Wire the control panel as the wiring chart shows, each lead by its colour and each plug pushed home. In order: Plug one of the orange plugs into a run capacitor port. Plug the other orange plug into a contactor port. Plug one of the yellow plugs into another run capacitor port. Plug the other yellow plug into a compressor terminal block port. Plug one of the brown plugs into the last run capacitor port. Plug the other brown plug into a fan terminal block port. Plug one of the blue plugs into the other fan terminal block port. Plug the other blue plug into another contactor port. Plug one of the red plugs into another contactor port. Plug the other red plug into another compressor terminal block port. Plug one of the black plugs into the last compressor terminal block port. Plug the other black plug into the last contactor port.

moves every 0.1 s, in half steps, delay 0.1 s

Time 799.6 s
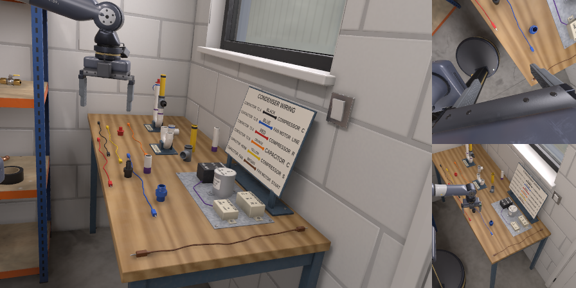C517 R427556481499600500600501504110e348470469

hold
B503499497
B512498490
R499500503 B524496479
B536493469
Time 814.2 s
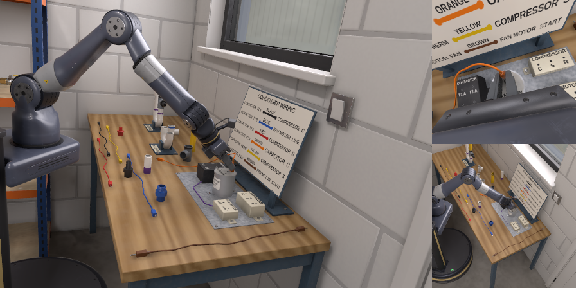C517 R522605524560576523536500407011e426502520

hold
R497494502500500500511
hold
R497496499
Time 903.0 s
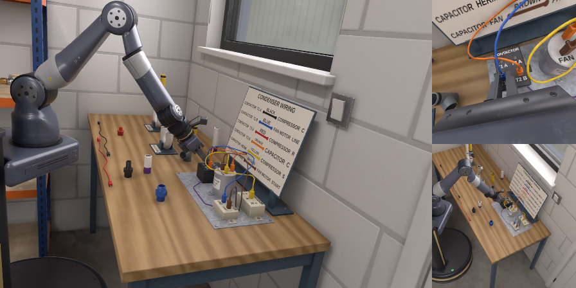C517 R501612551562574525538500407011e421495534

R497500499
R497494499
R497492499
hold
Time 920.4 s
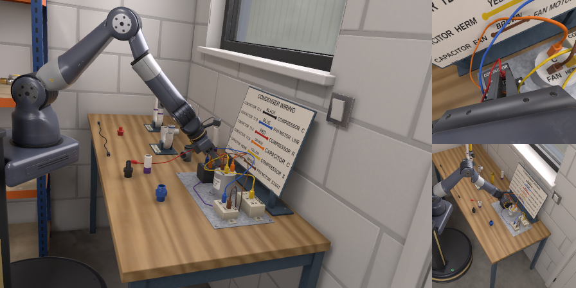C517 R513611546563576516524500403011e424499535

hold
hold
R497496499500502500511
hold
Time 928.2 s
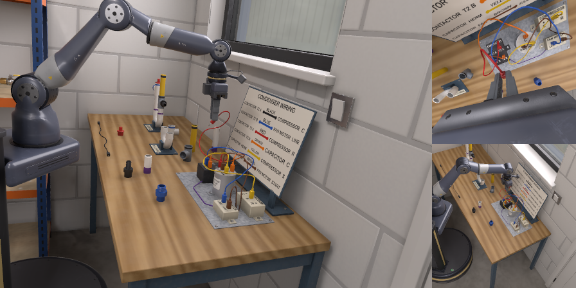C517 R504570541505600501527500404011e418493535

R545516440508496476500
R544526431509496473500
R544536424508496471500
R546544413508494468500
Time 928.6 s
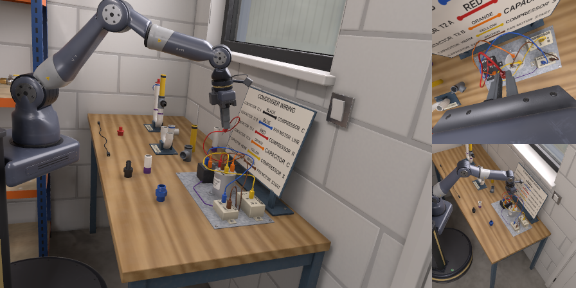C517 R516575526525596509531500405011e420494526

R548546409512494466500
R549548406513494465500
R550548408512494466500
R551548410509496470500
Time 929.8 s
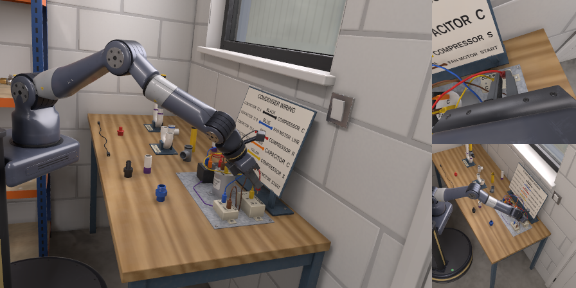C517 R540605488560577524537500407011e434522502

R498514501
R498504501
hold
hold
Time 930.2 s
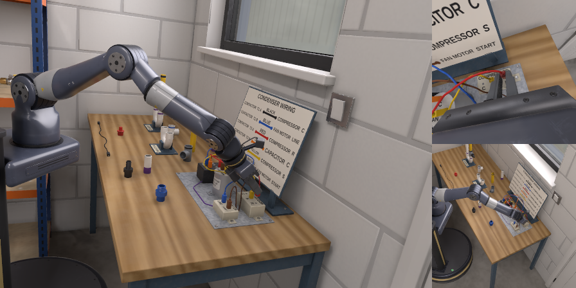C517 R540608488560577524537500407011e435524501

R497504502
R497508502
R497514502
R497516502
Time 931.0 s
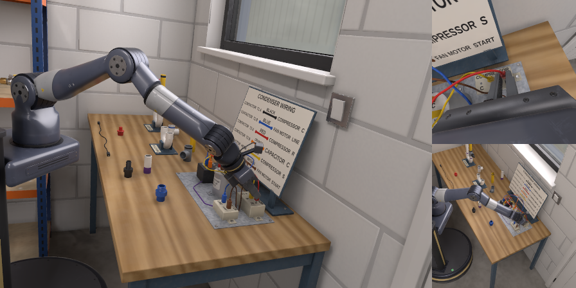C517 R540612489560576524537500407011e435526501

hold
R497508499
R497514499
R497522499498500504500
R497526499
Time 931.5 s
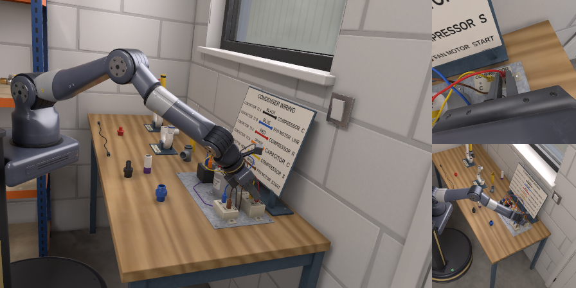C517 R540613489560576524537500407011e436527501

R497530499498500504500
R497532499
hold
hold
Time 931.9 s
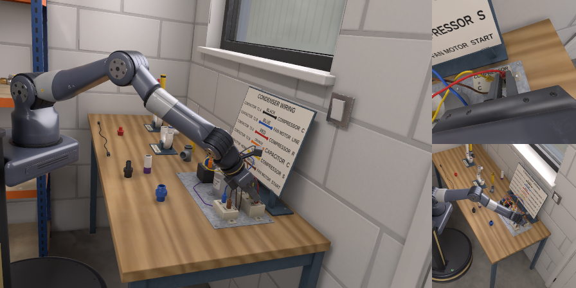C517 R540615489560576524537500407011e436529501

R497516499
R496508500
R496502500
R496494500
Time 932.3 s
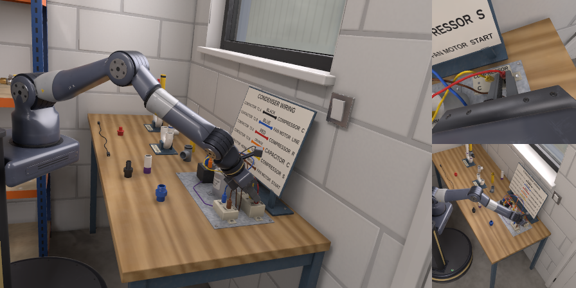C517 R540615489560576524537500407011e436528501

hold
hold
R496494500498500501511
hold
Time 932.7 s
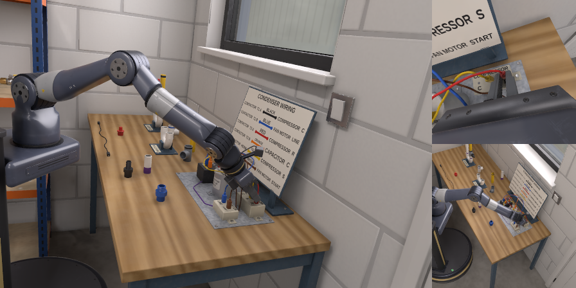C517 R540615489559577524537500407011e436528501

hold
hold
R500498500
R494490499
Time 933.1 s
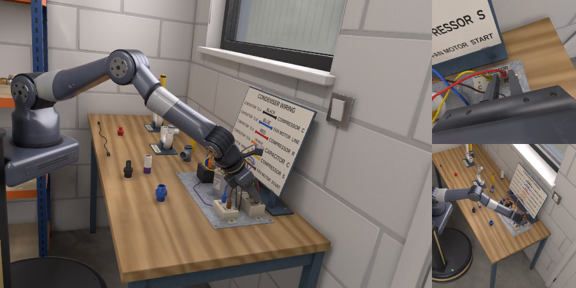C517 R540614489559578523537500407022e436527501

R486478497
R473460496
R460448497
R449448507499498503500
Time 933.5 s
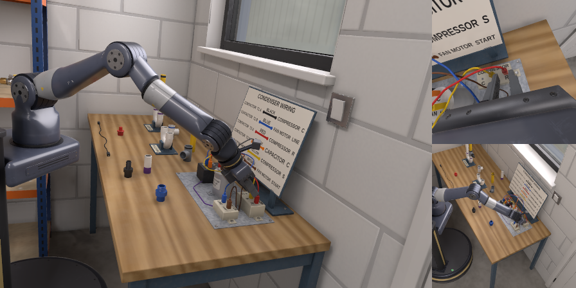C517 R535607488559578523537500407022e432519501

R444456520498496504500
R434468538497490509500
R423478554494482516504
R413488564488474522500
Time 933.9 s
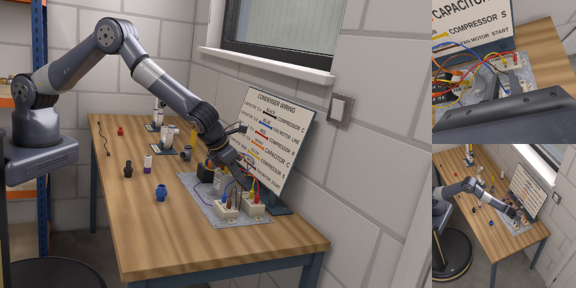C517 R523600494553581525542500409022e426508504

R406494568482468528503
R404496572479464530500
R400498574477462531500
R401500571476464530500
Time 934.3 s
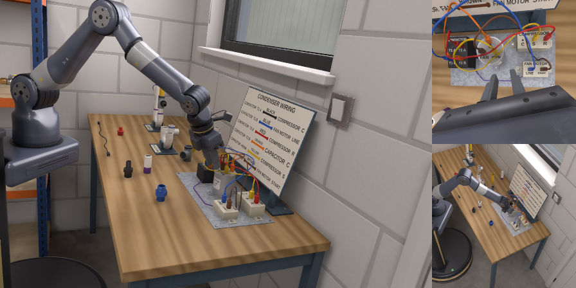C517 R503598508531592523563499422028e419496512

R401500571474462526504
R404500572473462525500
R402500573470464524500
R401502571468464521500
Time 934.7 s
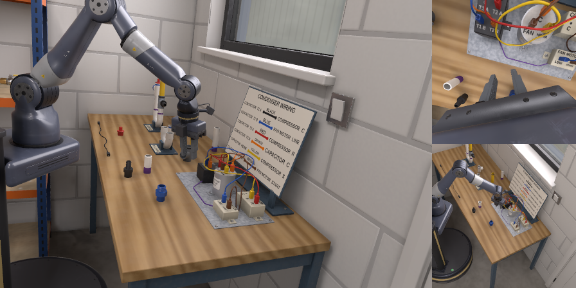C517 R482599523507599510582500442032e412488523

R403500570469464518505
R405500571468464516500
R407500570467464515500
R408500567469466511500
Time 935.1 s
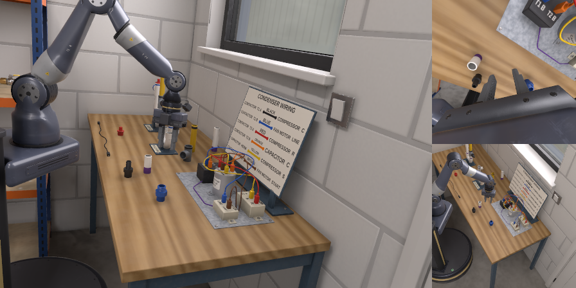C517 R459599540495598482595499470037e402481540

R408500567468466509500
R408502567467466505500
R409502566467468505500
R408502567468466502500
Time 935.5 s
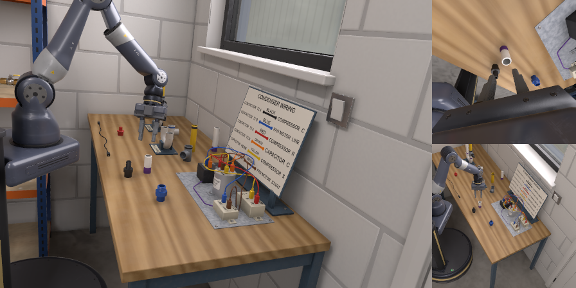C517 R441599553498592460600499493037e396479550

R409502566467466500500
R408508564467468497500
R412514562469470496500
R418524558471470495500
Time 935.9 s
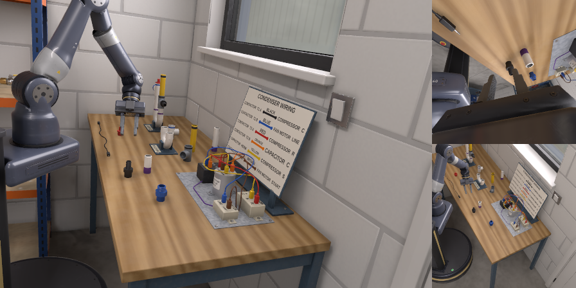C517 R420600569514577437598499521037e385482570

R427534552475474495500
R437544546481480496500
R450548537489486498500
R459552529494492499500
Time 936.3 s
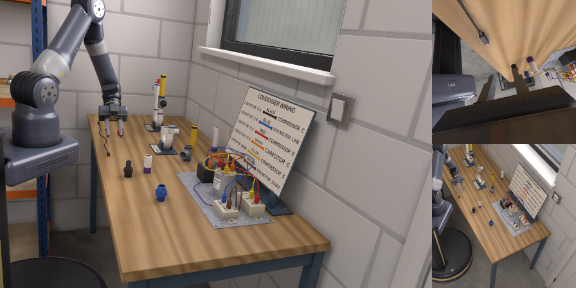C517 R407607578528566430593499536037e379489585

R466550522497496499500
R478546517
R487536509
R493526504
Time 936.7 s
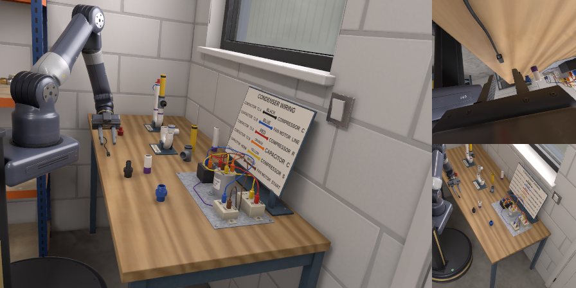C517 R401617582530564429592499539037e375499596

R498516501
hold
R501500497500500500500
hold
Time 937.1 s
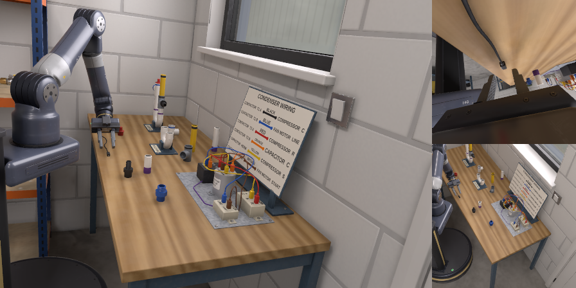C517 R400620583530564429592500539037e375502599

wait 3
R502500499
R503500498
hold
R501500497
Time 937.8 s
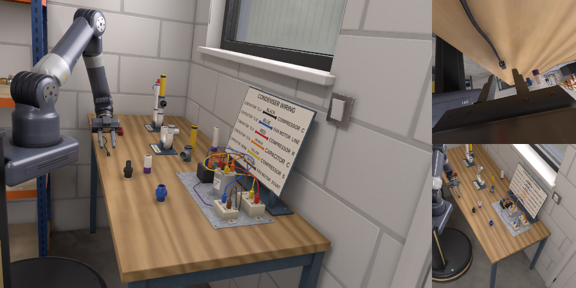C517 R401620582530564429592500539037e375502599

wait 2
R502506496500502500494
R505516492500502500485
R506526491500502500500
R505530492500502500500
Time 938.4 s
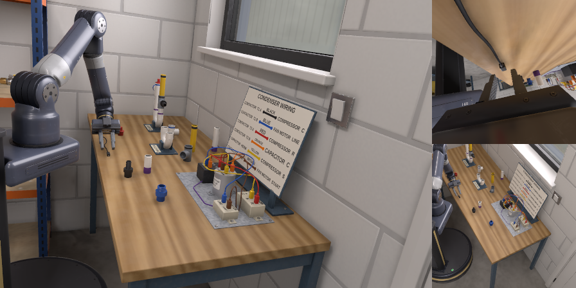C517 R401622582529564429592500538027e376503600

R504522495
R502512499501502502478
hold
R506506501
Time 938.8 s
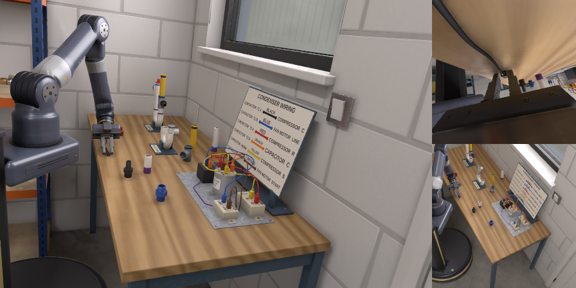C517 R401626581528564428593501536014e378507602

R506506501502498499500
R504504500
R506494498
R508480497
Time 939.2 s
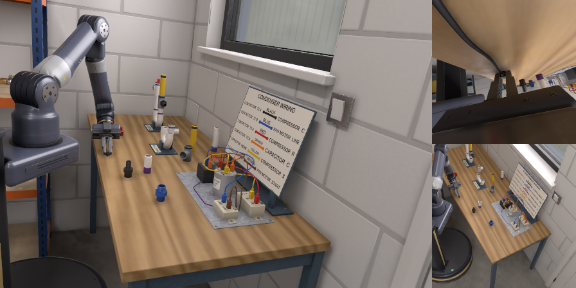C517 R401626581528564428593501536011e378507602

R517462486502502499500
R532452477503504501500
R553448461509510503500
R572446449518518505500
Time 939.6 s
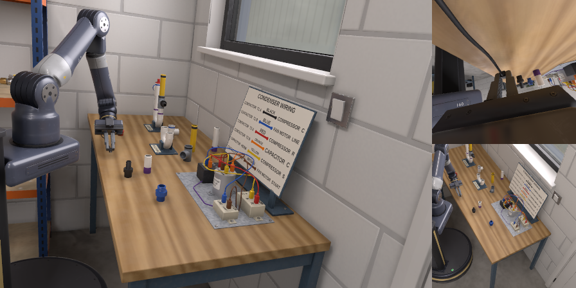C517 R407618578526566429594500535011e383497592

R581448441526526507500
R581452441533532507500
R582452439534536504500
R586452437535536503500
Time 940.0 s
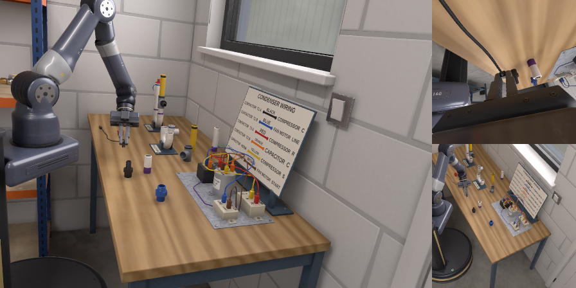C517 R421609567511579439598500518011e391487574

R587454439536536500500
R586454437537536498500
R585454440536536493500
R584456438535536492500
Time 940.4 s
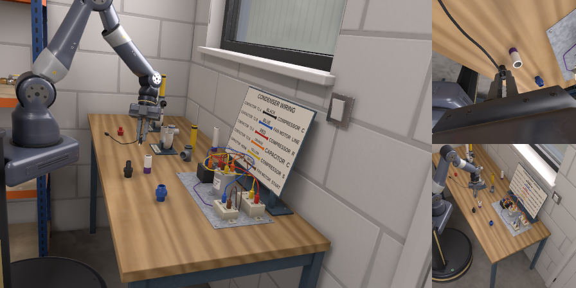C517 R440599554496593462599501490011e395479552

R584462438534536490500
R584470438531534489500
R583480437532534487500
R586488435532534484500
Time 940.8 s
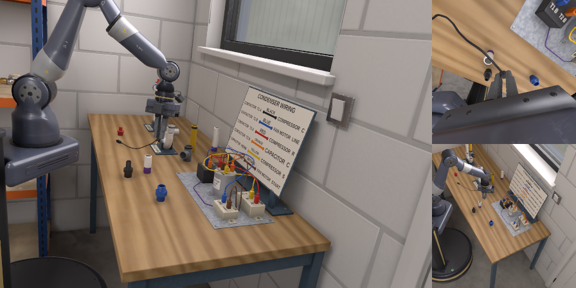C517 R458591541495599488593500464011e397478538

R586496435530534480500
R585504436527534480500
R585512433528536477500
R585518433527536475500
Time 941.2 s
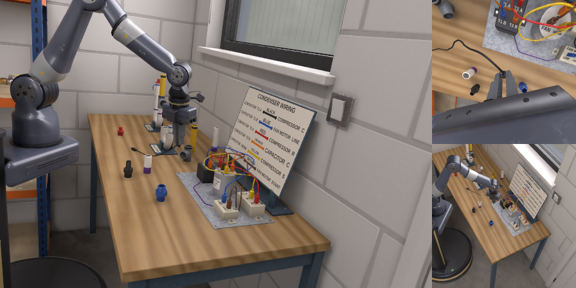C517 R477590527509599512580500441011e404482527

R585520433526536474500
R588522433524538470500
R588524438523536469500
R588526445520534468500
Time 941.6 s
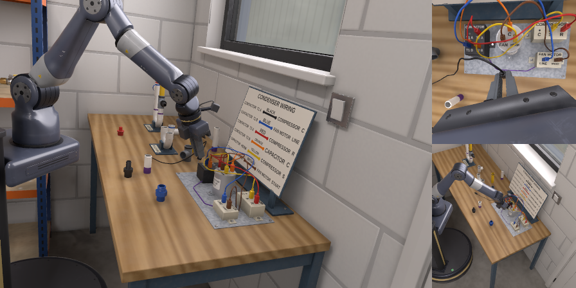C517 R499595510536590526558500419011e414492513

R579526461514530474500
R570528479510524479500
R565532501506516484500
R563536516505510490500
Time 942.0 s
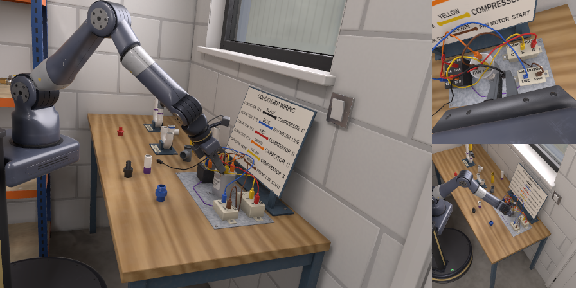C517 R515602502556579525540500409011e423501509

R563532524503506493500
R561522517
R551512505
R537506495
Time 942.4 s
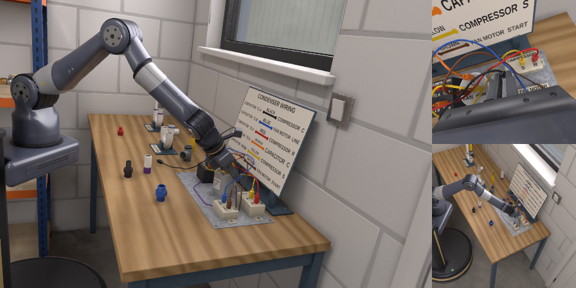C517 R529608506560577524537500407011e431511510

R522502490
R515500493
R505498497
hold
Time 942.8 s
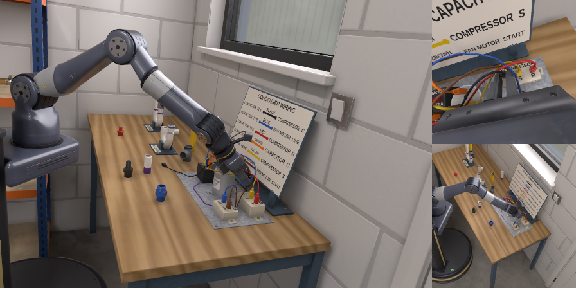C517 R534609504560576524537500407011e432515509

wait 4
R498498504
hold
hold
hold
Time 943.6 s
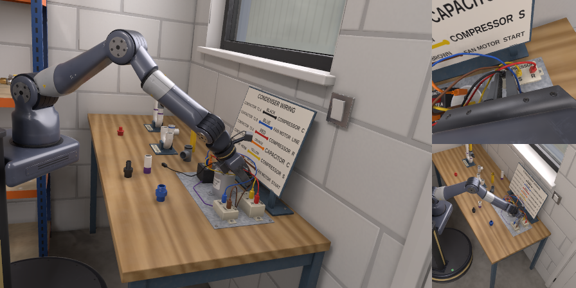C517 R534609504560576524537500407011e432515509

R498504501
R498510501
R498516501
R498518501
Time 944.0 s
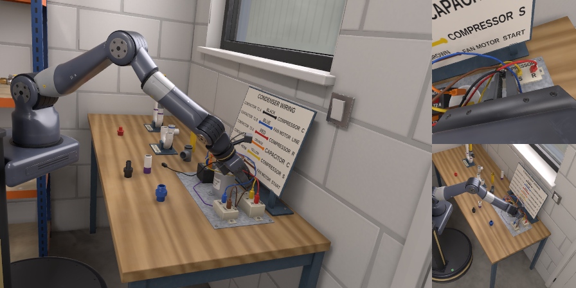C517 R534611504560576524537500407011e433516509

R498516501
R498510501
hold
R498506501
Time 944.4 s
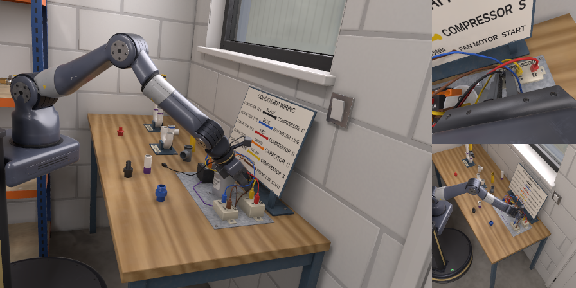C517 R534613504560576524537500407011e433517509

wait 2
R498510501
R498516501
R498522501
R498526501
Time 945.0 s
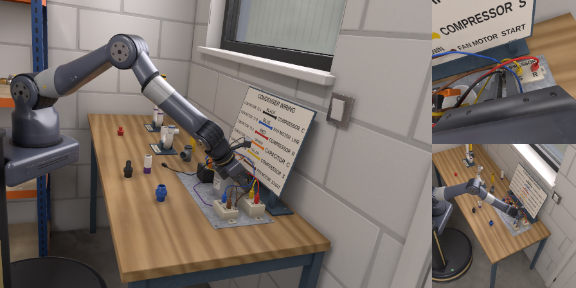C517 R534614504560576524537500407011e434518509

R498532501
R498532501
hold
hold
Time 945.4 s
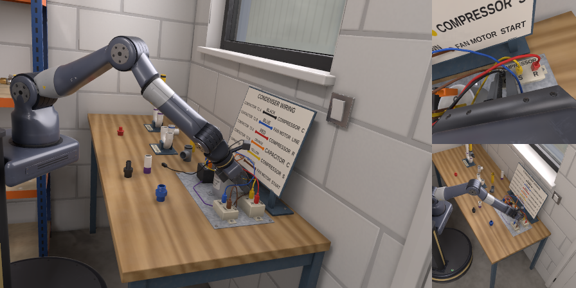C517 R534616504561575525537500407011e434519508

R497518502
R497512502
R497504502
R498498501
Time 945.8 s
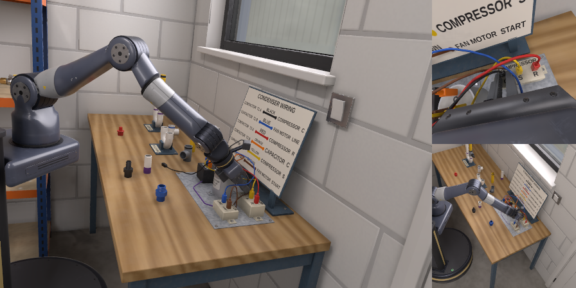C517 R534616504561576524537500407011e434519509

R498496501
hold
hold
R497496502500500500511
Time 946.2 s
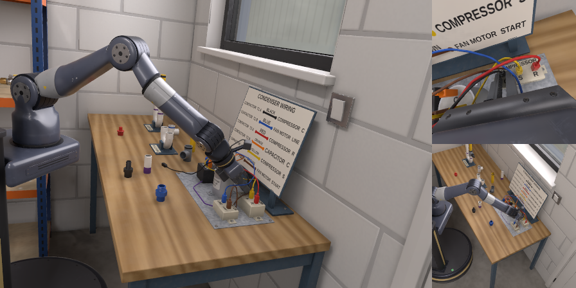C517 R534616504560576524537500407011e434519509

hold
hold
R499500498
R496494498
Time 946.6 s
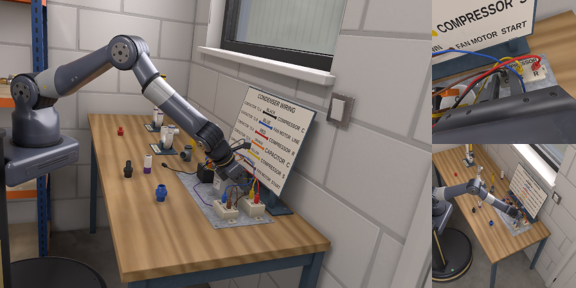C517 R534615504560576524537500407022e434518509

R491486497
R481470496
R470452494
R466432498499502503500
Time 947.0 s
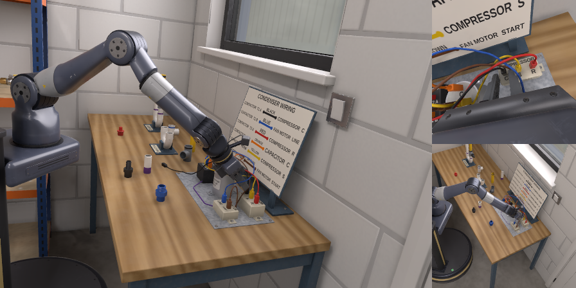C517 R530609503560576524537500407022e431512509

R462424508497504507500
R465428516495508510503
R470442520494514516500
R471454526494518520500
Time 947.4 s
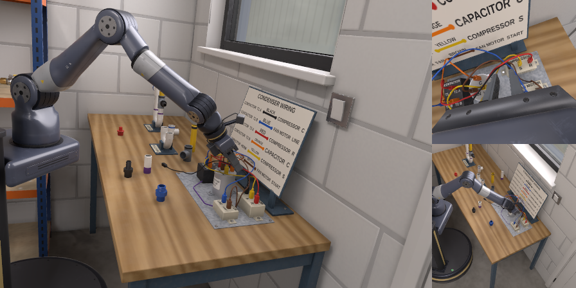C517 R523594505555582518531500405025e422499514

R470466531495518522500
R465472537495520525500
R458478542494524528500
R452484548496526531505
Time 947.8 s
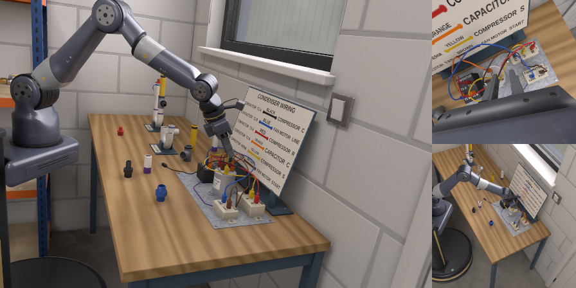C517 R517589512544590508519500402025e419495519

R443488556498530534500
R439492561500532536500
R438496562501532538500
R435500566503532541504
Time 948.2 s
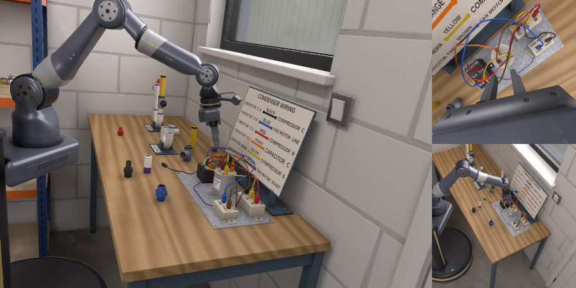C517 R503586525516599499493500400030e417492529

R435500566507532541500
R436502563509532540503
R434502564511534538500
R435502566514534536500
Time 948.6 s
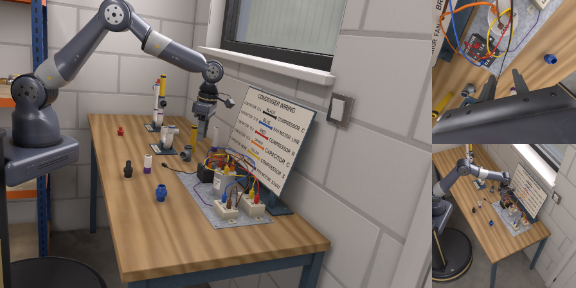C517 R490586539487599504469499405037e419494534

R436502563516532535500
R436508563518532536500
R439516561520530535500
R443524556522530531503
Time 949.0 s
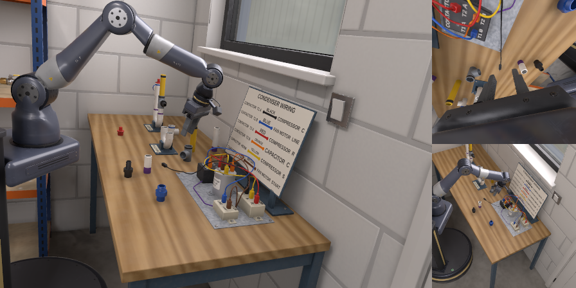C517 R478588551468593518450499414037e420495535

R451532549522528526500
R456542543522528526500
R465550537522526524500
R469560532524526522500
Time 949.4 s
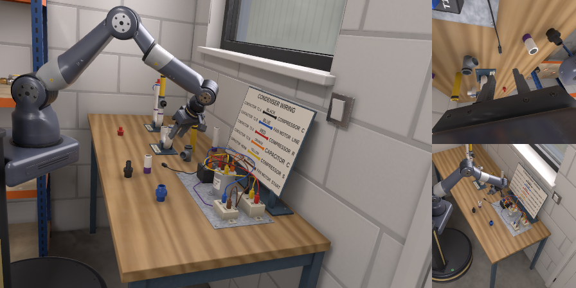C517 R467597563455578543431500428040e425500534

R469572530524526522500
R473576525521522517500
R478568521514514510500
R485552514505506504500
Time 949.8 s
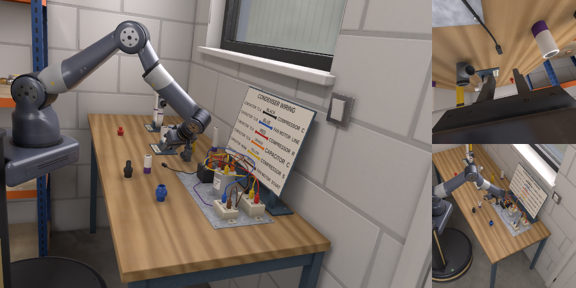C517 R462611568454565560421500439040e431508532

R489544509
R493532504
R497520502
R498510501
